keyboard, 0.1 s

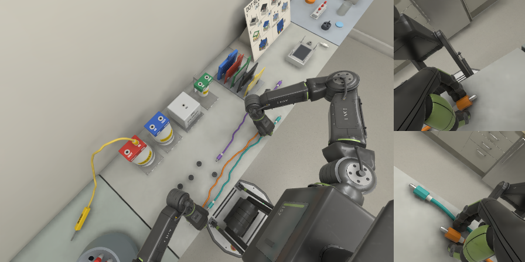R 316 854 322, 2 99 10, 78 5 -63, 27, tips 15 26 124, 24 68 126, 7 68 125, -10 40 66, -21 39 59. L -26 856 -99, -11 99 -3, -77 -7 63, 22, tips 15 -28 124, 23 -66 125, 6 -65 124, -10 -40 66, -21 -39 60. Base. Camera 1670, -2 94 34, 100 2 0

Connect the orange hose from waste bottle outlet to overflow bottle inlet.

L> z7 index 0 -1 0
